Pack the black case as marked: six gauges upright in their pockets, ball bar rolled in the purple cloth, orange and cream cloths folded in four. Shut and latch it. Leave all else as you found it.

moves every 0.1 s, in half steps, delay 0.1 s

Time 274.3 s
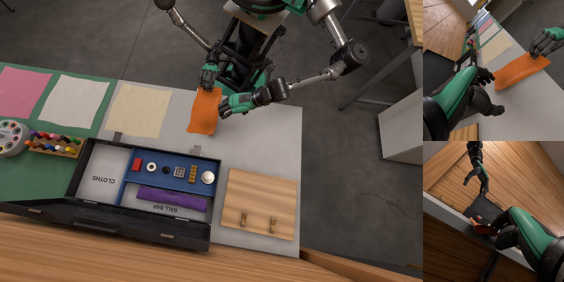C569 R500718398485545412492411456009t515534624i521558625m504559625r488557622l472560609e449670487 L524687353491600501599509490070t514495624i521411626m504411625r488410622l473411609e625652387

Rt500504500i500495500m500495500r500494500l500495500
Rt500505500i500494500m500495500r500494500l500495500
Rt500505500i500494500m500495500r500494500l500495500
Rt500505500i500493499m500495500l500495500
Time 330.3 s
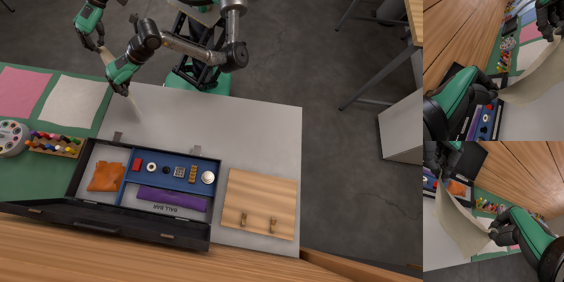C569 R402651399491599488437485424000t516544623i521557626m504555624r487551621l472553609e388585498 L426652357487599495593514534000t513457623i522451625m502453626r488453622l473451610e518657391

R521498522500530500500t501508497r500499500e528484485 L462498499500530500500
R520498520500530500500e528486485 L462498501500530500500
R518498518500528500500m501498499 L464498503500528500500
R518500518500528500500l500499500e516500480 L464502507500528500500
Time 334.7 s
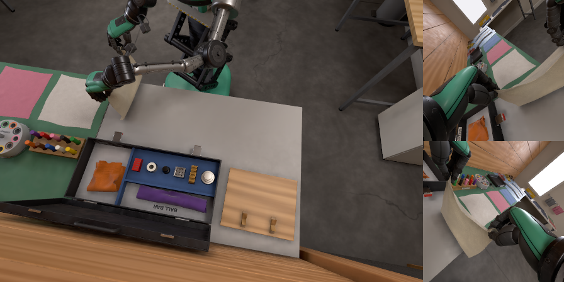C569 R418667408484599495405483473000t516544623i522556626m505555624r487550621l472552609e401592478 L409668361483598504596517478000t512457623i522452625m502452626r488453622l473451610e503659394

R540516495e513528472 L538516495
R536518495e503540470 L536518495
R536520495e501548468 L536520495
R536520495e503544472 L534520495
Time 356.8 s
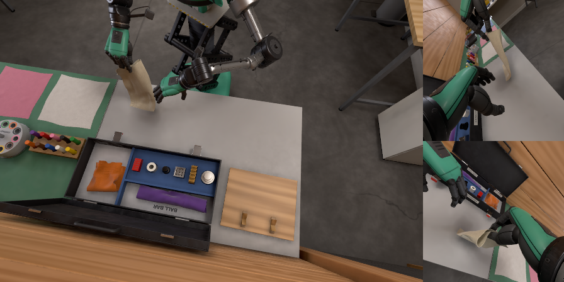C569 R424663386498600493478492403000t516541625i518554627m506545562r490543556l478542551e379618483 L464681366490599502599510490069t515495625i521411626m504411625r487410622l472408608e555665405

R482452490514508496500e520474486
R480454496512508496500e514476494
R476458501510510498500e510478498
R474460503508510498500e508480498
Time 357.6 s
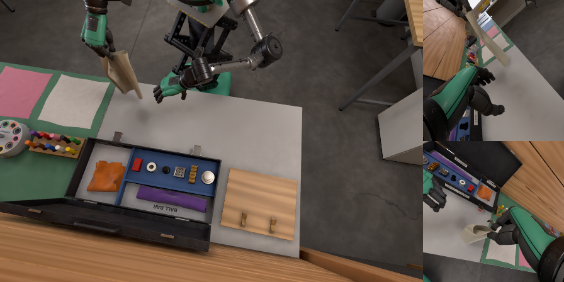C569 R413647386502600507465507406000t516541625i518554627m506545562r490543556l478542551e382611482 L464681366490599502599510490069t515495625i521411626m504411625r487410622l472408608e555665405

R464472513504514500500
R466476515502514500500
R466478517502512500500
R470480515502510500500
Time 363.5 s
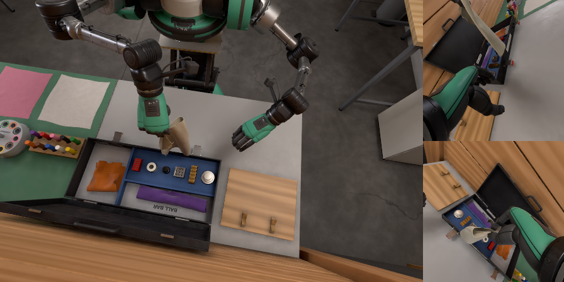C569 R469640313498600510507510401000t516541625i518554627m506545562r490543556l478542551e400608382 L532681324490599496590510542069t515495625i521411626m504411625r487410622l472408608e591665404

hold
hold
hold
hold
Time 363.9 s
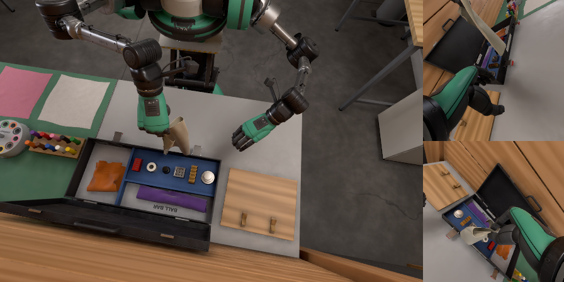C569 R469640313498600509507510401000t516541625i518554627m506545562r490543556l478542551e400608382 L532681324490599496590510542069t515495625i521411626m504411625r487410622l472408608e591665404

hold
hold
hold
hold
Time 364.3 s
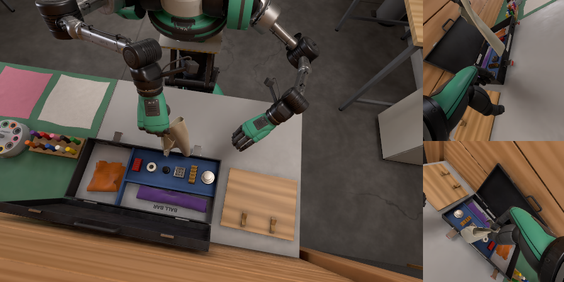C569 R469640314498600509507510401000t516541625i518554627m506545562r490543556l478542551e400608382 L532681324490599496590510542069t515495625i521411626m504411625r487410622l472408608e591665404

hold
hold
hold
hold
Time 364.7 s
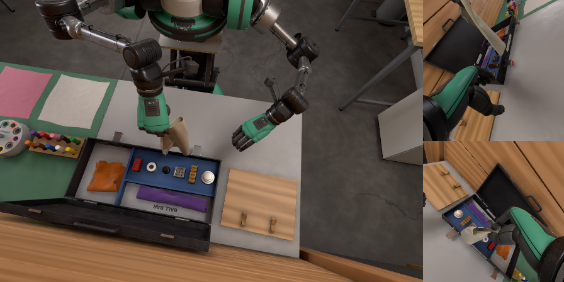C569 R469640314498600509507510401000t516541625i518554627m506545562r490543556l478542551e400608382 L532681324490599496590510542069t515495625i521411626m504411625r487410622l472408608e591665404

hold
hold
hold
hold
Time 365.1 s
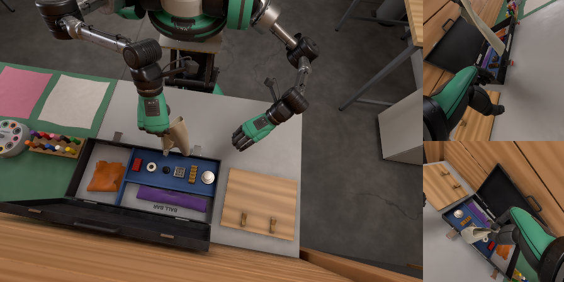C569 R469640313498600509507510401000t516541625i518554627m506545562r490543556l478542551e400608382 L532681324490599496590510542069t515495625i521411626m504411625r487410622l472408608e591665404

hold
hold
hold
hold
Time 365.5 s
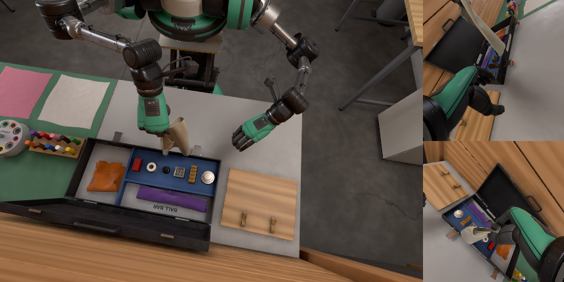C569 R469640313498600509507510401000t516541625i518554627m506545562r490543556l478542551e400608382 L532681324490599496590510542069t515495625i521411626m504411625r487410622l472408608e591665404

hold
hold
hold
R482498500 L478498498500502500500
R462496499498502498500 L456494495500506500500
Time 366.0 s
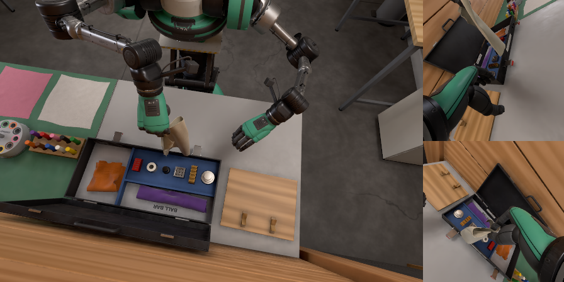C569 R469640314498600509507510401000t516541625i518554627m506545562r490543556l478542551e399609382 L532681324490599496590510542069t515495625i521411626m504411625r487410622l472408608e591665404

R446496497498504498500 L442492493500508500500
R442498495498504498500 L440492493498508502500
R440496493500504500500 L442494493498508502500
R438496493498504500500 L444494495500508502500
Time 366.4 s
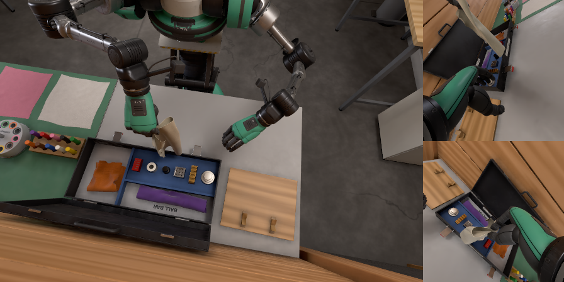C569 R458640313500600508505508400000t516541625i518554627m506545562r490543556l478542551e391610385 L521680322490599496592511537069t515495625i521411626m504411625r487410622l472408608e585667397

R434496491498506500500e460504521 L446492495500506502500
R428496488498506500500e462502521 L444494495500506502500
R424496484498506500500e464504521 L442494493498508500500
R424496484496506500500e466506519 L444492493498508500500
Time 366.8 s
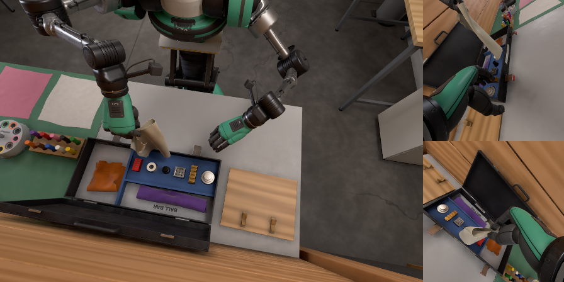C569 R445639311500600507501507400000t516541625i518554627m506545562r490543556l478542551e383611389 L510679321489599497594512533069t515495625i521411626m504411625r487410622l472408608e579669390

R422500482496508502500e466510521 L444494495500508502500
R422498480496508502500e470510519 L444494493500506502500
R422500478496508500500e474508517 L444494493500506502500
R423500476496506500500e476510515 L444494493498508502500
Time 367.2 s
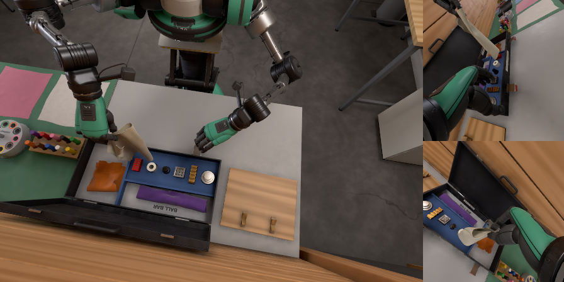C569 R429639307500600504496504400000t516541625i518554626m506545562r490543556l478542551e377613393 L498678320488599497595512528069t515495625i521411626m504411625r487410622l472408608e571670384

R419498474496508500500e480508514 L444494495498508502500
R419498472496508500500e482508514 L444492493498508500500
R419502472494508502500e484506512 L444494495500506500500
R423504470494508502500 L444494493500506502500
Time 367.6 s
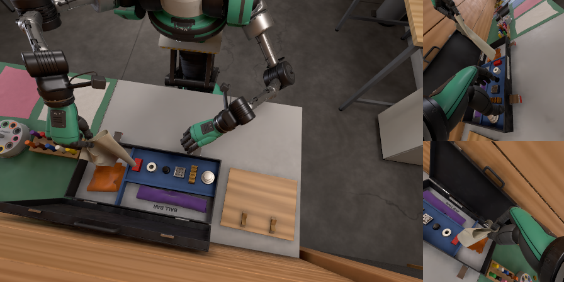C569 R413639302501600502491502400000t516541625i518554626m506545562r490543556l478542551e373615396 L487677319488599497597513522069t515495625i521411626m504411625r487410622l472408608e564670378

R431502466494508502500 L444492493500508502500
R439504465496506500500 L444494493498508502500
R451504461496506500500 L444494493498508502500
R459510461496506502500 L444494493498506502500
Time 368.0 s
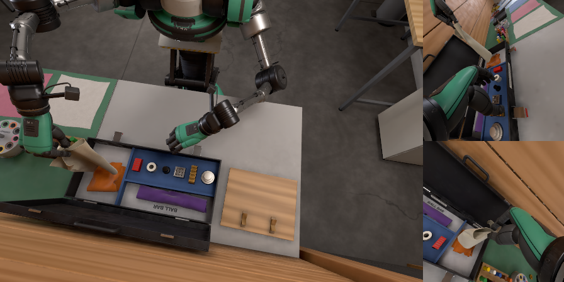C569 R399640295500600498486498401000t516541625i518554626m506545562r490543556l478542551e373616395 L476675317486599498598514517069t515495625i521411626m504411625r487410622l472408608e555669374

R469520461494506502500 L444492495500506500500
R477530463 L444492495500508500500
R487538472 L444494495500508502500
R494538482 L448494495498506502500
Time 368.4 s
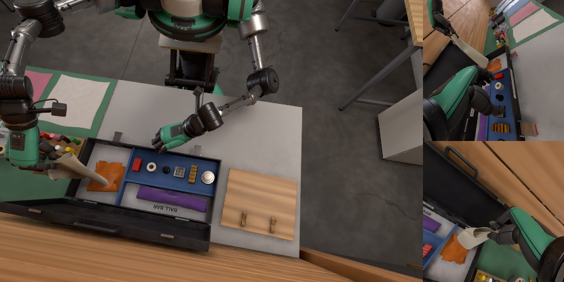C569 R393645287500600496483496402000t516541625i518554626m506545562r490543556l478542551e376619392 L464674316486599499598514512069t515495625i521411626m504411625r487410622l472408608e546666370

R498524494 L466496497498504502500
R500510500 L486496500
R500500502 L500498500
hold
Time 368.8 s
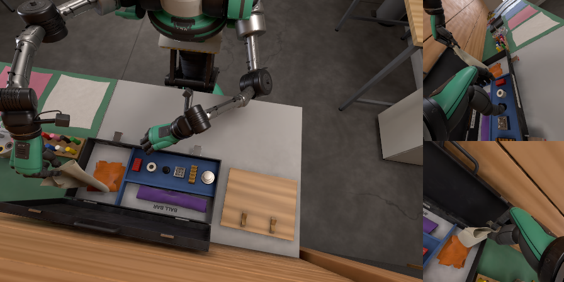C569 R393649285499600496483495402000t516541625i518554626m506545562r490543556l478542551e376620392 L458674316485599498598515510069t515495625i521411626m504411625r487410622l472408608e543665369

hold
hold
hold
hold
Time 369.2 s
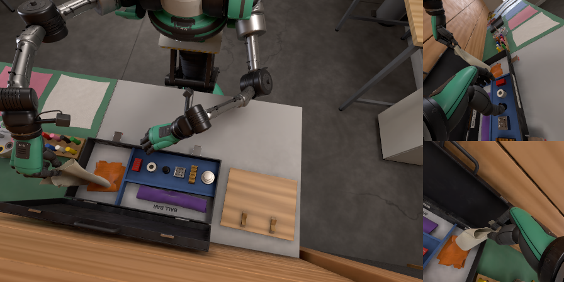C569 R393649285499600495483495402000t516541625i518554626m506545562r490543556l478542551e376620392 L458674315485599498598515510069t515495625i521411626m504411625r487410622l472408608e543665369

hold
hold
hold
hold
